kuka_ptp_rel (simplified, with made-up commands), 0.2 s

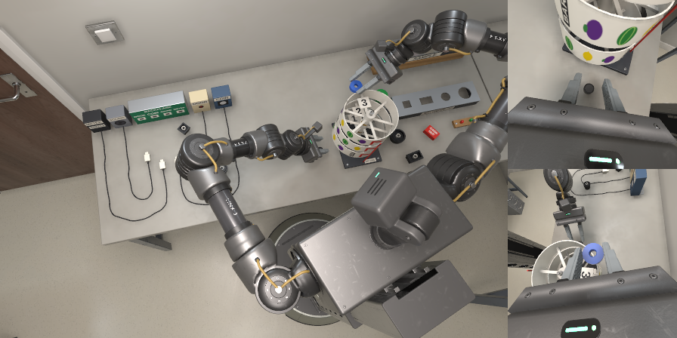R joints 129 69 -122 121 -43 34 -107, 444 -273 267, 8 71 -70, 100 -10 1, 37. L joints 91 5 -116 109 -19 -7 -94, 377 -139 67, -12 -70 -71, -99 17 0, 39. Torso joints 756. Base. Camera 120 289 1269, 24 -14 -96, -51 -86 0

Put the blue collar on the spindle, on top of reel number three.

R: PTP_REL {A1 2.94, A2 3.66, A3 -0.61, A4 0.14, A5 -7.85, A6 7.45, A7 -10.62}
R: GRIP(0.6)
L: PTP_REL {A1 -0.02, A2 0.07, A3 -0.01, A4 -0.05, A5 0.04, A6 0.10, A7 -0.07}
